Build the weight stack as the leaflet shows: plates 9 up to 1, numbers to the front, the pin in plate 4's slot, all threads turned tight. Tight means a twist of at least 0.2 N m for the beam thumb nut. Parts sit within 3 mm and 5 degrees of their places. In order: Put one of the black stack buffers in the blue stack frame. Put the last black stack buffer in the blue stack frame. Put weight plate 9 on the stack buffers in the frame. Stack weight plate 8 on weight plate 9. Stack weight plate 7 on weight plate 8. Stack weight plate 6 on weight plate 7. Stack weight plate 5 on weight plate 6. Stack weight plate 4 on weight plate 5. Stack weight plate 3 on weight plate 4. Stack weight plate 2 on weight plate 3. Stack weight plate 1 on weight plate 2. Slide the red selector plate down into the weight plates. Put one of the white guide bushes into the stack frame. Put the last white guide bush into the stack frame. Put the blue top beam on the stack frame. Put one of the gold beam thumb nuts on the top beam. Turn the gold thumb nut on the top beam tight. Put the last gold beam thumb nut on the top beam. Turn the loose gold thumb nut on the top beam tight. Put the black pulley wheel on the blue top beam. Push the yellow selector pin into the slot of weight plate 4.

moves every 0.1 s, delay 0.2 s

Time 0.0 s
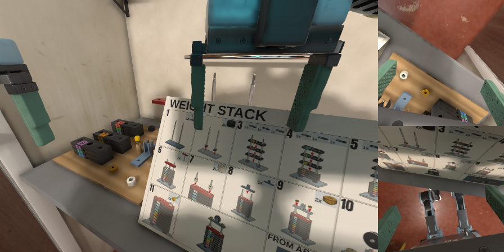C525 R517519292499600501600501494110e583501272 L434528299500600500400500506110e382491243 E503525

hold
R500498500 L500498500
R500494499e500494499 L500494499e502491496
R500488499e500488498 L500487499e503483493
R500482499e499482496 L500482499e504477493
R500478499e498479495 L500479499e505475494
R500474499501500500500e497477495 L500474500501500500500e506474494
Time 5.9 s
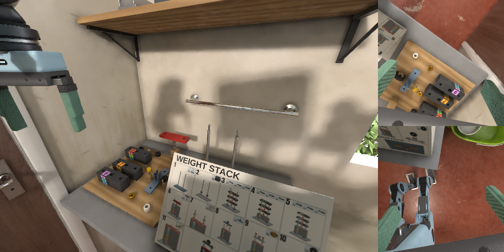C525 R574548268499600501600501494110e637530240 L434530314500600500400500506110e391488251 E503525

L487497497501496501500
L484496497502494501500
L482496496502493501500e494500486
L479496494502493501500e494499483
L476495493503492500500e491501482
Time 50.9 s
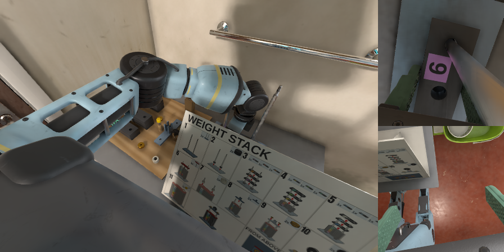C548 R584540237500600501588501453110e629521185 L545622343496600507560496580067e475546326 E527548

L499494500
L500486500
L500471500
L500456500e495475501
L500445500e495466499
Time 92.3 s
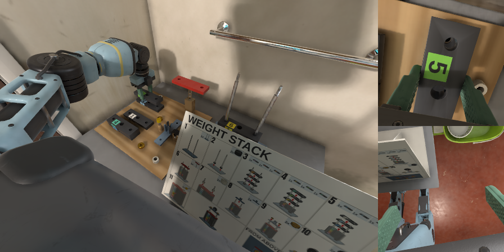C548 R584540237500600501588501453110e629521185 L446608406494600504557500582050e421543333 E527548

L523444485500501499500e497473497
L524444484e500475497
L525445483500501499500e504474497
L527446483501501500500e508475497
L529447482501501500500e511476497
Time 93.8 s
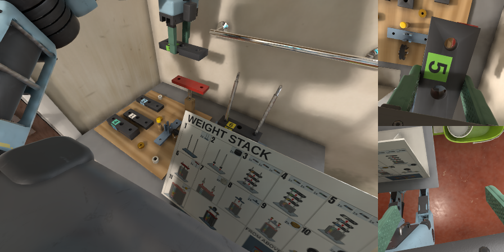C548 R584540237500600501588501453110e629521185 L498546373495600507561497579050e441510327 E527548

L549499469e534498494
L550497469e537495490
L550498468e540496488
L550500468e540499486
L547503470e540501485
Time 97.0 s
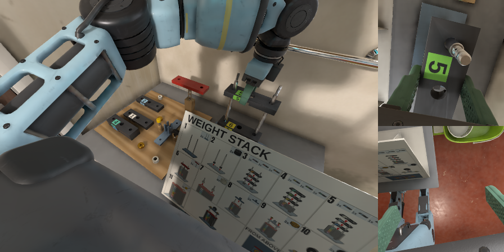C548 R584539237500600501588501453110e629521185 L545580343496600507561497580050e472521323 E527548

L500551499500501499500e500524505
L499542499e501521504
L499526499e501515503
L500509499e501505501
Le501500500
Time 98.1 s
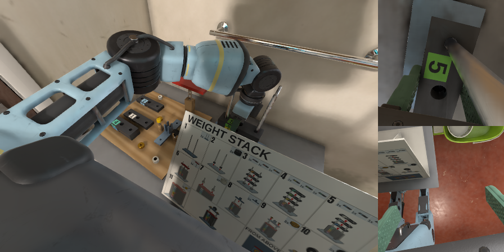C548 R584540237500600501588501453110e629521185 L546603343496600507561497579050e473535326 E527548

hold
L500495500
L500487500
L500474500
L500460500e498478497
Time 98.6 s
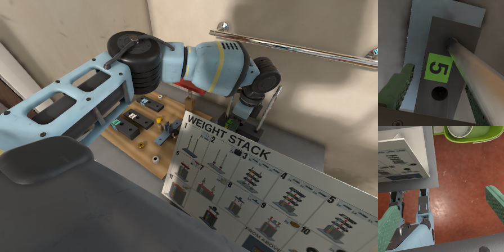C548 R584540237500600501588501453110e629521185 L546601343496600508561496579068e473534326 E527548

L500451500e499472495
L500447499
L500446499
L500446500
L500447500e504476489
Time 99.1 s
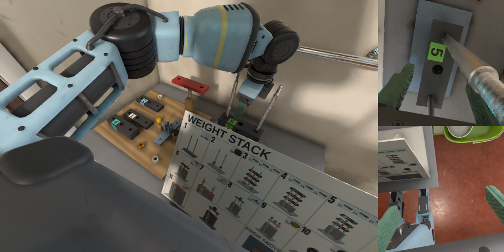C548 R584539237500600501588501453110e629521185 L546575343497600508561496579068e472521324 E527548

L500447500e508475487
L492454501e497478491
L476469503e481483502
L459482507e461488511
L447491509e447494515
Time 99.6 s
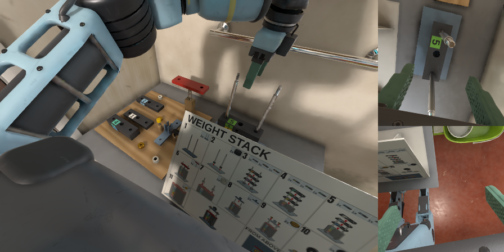C548 R584540237500600501588501453110e629521185 L541550344496600508561496579068e470509320 E527548

L442497509e442498514
L441501508e442502511
L441504508e443505507
L441510509e444509504
L442515509498499501500e446513501
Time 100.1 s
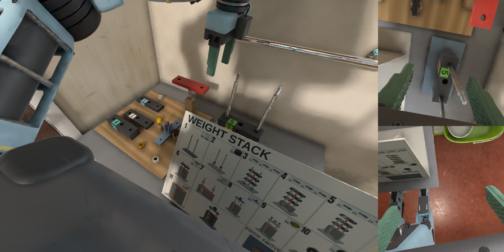C548 R584540237500600501588501453110e629521185 L511549348497600508561495579068e439509327 E527548

L444518508e449515498
L445523508e452518496
L447525507499499501500e453520493
L448529507498498501500e456522491
L450532507e458522488
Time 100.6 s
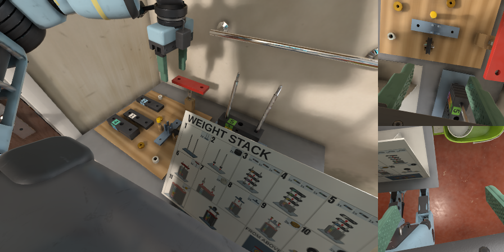C548 R584540237500600501588501453110e629521185 L483557353496600507560497580068e411518326 E527548

L451532508499499501500e461522486
L451533507499499501500e463523484
L451533507499499501500e466520482
L451533507
L452534507
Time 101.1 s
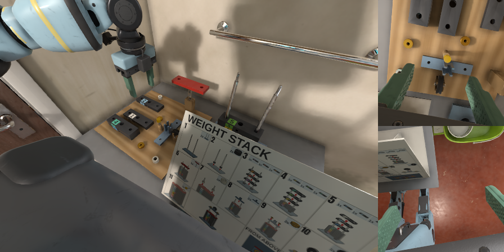C548 R584540237500600501588501453110e629521185 L453577358494600505558499581068e390530318 E527548

L453535507
L456538507
L459542506
L467540505
L480534503
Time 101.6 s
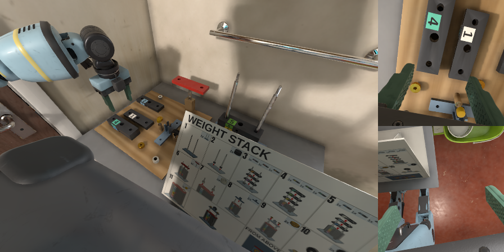C548 R584540237500600501588501453110e629521185 L431595361494600504558500582068e376540307 E527548

L491523501
L497510500500500500500
hold
hold
hold
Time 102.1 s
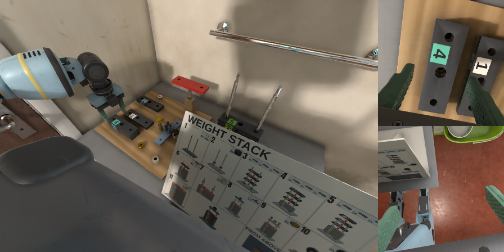C548 R584540237500600501588501453110e629521185 L422608362494600505558500582068e374543305 E527548

hold
L501500501
hold
L501500501
hold
L500500500
hold
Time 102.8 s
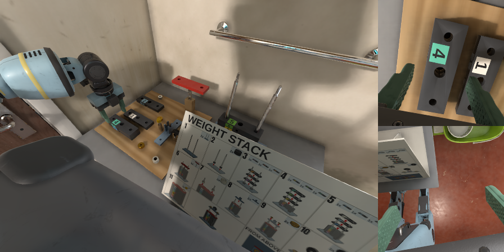C548 R584540237500600501588501453110e629521185 L423608363494600505558500582068e374543305 E527548

L500508500
L499522501
L499531502
L499532502
L500524501
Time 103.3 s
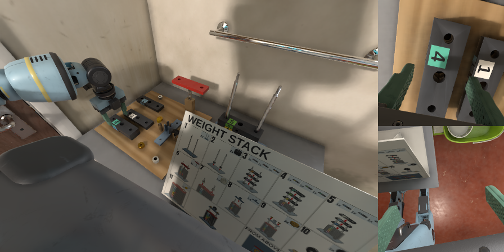C548 R584540237500600501588501453110e629521185 L423617363494600504558500582068e375544306 E527548

L500511500
hold
L500500499
hold
L500500500500500500460
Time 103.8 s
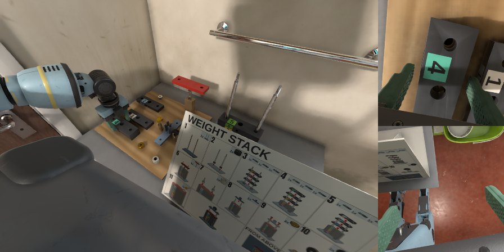C548 R584540237500600501588501453110e629521185 L423622363494600505558500582068e376545307 E527548

L500500500500500500460
L500500500500500500460
L500500500500500500460
L500500500500500500490
L500500500500500500490
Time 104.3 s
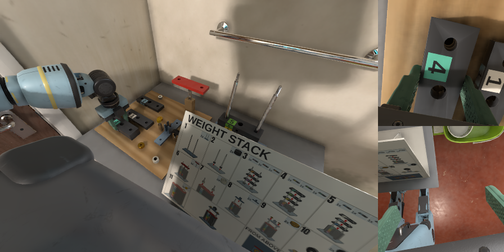C548 R584540237500600501588501453110e629521185 L423622363494600505558500582050e376545307 E527548

L500492500500500500490
L500478500
L505463501
L513452499500500499500e499490500
L523449497e505487506
L534449495e511485512
L542452494e517484517
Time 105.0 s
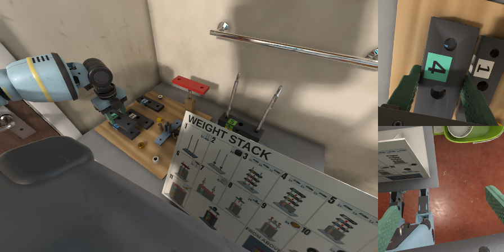C548 R584540237500600501588501453110e629521185 L427604363494600504558500582050e376541307 E527548

L546454493501501500500e522483521
L548456492e525481520
L548458492501501499500e527478519
L548458493e531476519
L549458493e535477519
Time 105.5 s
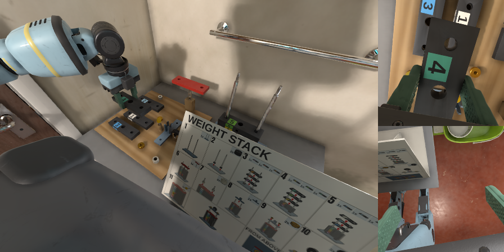C548 R584540237500600501588501453110e629521185 L451582358494600505559499581050e388532317 E527548

L549459493501501499500e538476517
L549460493e538474513
L549461492501501499500e541474511
L551462492e544476509
L552467492501501500500e548478507
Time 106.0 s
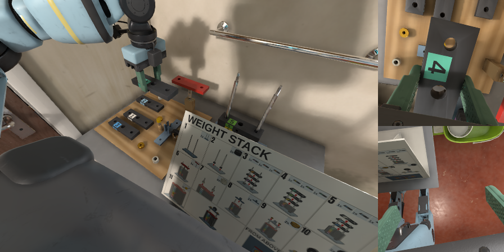C548 R584540237500600501588501453110e629521185 L478561354496600506560498580050e409519325 E527548

L555471491e550480504
L557475490e553482501
L558480491e555485498
L560486491501501499500e556490495
L560492490e556494492
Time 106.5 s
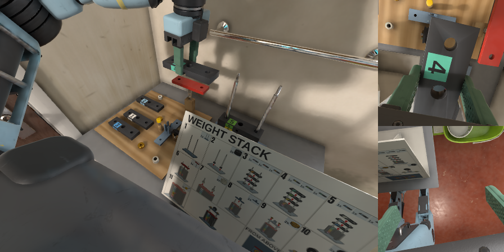C548 R584540237500600501588501453110e629521185 L505548350495600507561497580050e438509327 E527548

L560497490e559498489
L560500491e560502485
L552506492e553507485
L538511494e537509488
L521509497e519507493
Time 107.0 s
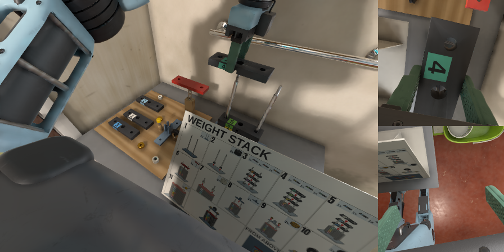C548 R584540237500600501588501453110e629521185 L537547344496600507561497579050e469509320 E527548

L507503500e507502497
Le500499499
hold
hold
hold
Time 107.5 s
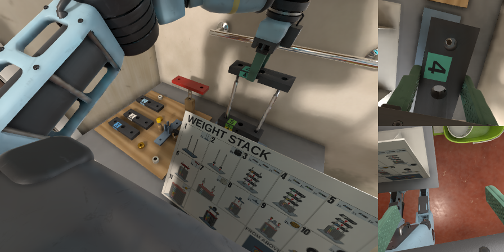C548 R584540237500600501588501453110e629521185 L545551343496600507561497579050e475511318 E527548

hold
L499496499
hold
L499497499
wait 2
L501497499
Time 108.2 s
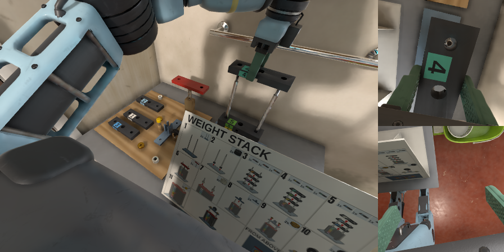C548 R584540237500600501588501453110e629521185 L545551343496600507561497579050e474510318 E527548

L502498499
L502505499
L501512499500500499500
L499515499
L499515500
L499516499e496505504
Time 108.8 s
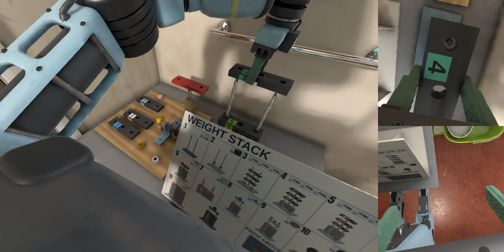C548 R584540237500600501588501453110e629521185 L546556343496600507561496579050e474513320 E527548

L500519499e498506504
L500528500e497512506
L500540500e497520509
L499546500e497521508
L500547499e498522507
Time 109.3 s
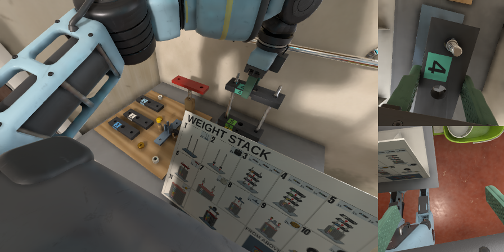C548 R584540237500600501588501453110e629521185 L545569343496600508561496579050e472520323 E527548

L500546499e500523506
L500543499e501520504
L499530499
L500514499
L500504499
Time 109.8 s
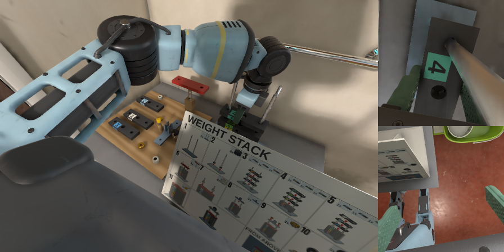C548 R584540237500600501588501453110e629521185 L545596343496600507561496579050e472531326 E527548

hold
hold
L500504500500500500518
L500503500
hold
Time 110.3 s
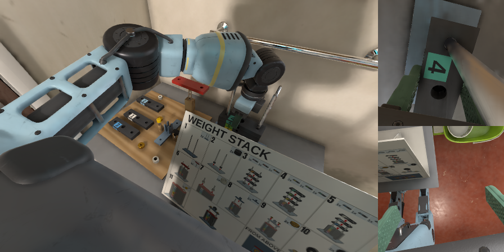C548 R584540237500600501588501453110e629521185 L546598343496600507561497579051e473532326 E527548

hold
L500498500
L500491500
L500482500
L500469500
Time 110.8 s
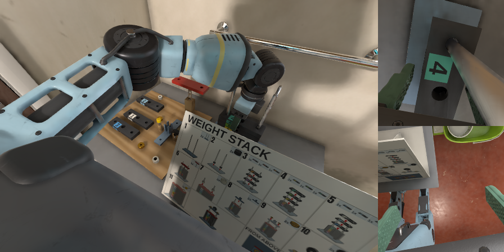C548 R584540237500600501588501453110e629521185 L545598343496600507561497579068e473532326 E527548

L500459500e500479496
L500453500e501475494
L499453499e502476493
L500451500e502475491
L500453500
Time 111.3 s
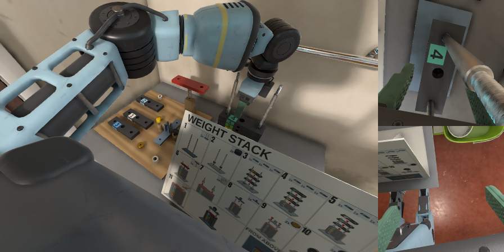C548 R584540237500600501588501453110e629521185 L545575343496600507561496579068e472521324 E527548

L501452500
L498453500
L483464502
L467477505
L452488508e453490513
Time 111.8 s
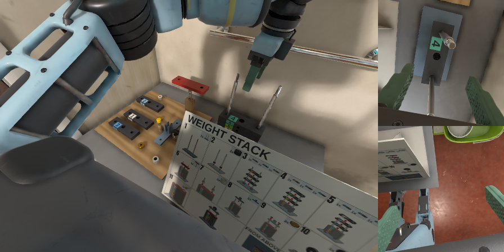C548 R584540237500600501588501453110e629521185 L544553343496600507561496579068e472511320 E527548

L443494509e443492513
L439499509e439499512
L440503509e441502508
L441508509
L441512509
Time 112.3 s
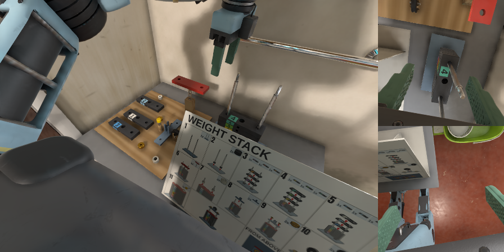C548 R584540237500600501588501453110e629521185 L517548348497600508561496579068e442508326 E527548

L442519509
L444523508498499501500e450516496
L446526508e453517493
L448529508499498501500e454521491
L450533507499498501500e459522490
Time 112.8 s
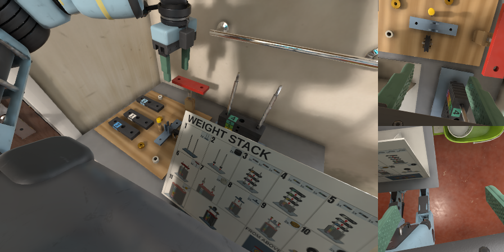C548 R584540237500600501588501453110e629521185 L485557353496600507560497580068e413516326 E527548

L451535507498499501500e461521487
L451535507498499501500
L451535507499498501500
L451535507
L452535508
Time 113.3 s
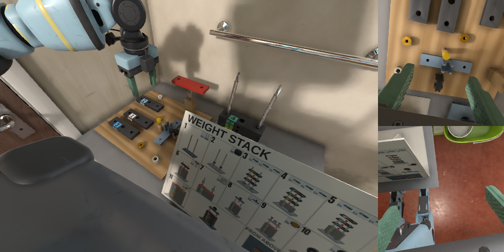C548 R584540237500600501588501453110e629521185 L458575357495600505558499581068e391529319 E527548

L453536508
L454538507
L457542506500500500500
L463543506
L474539504
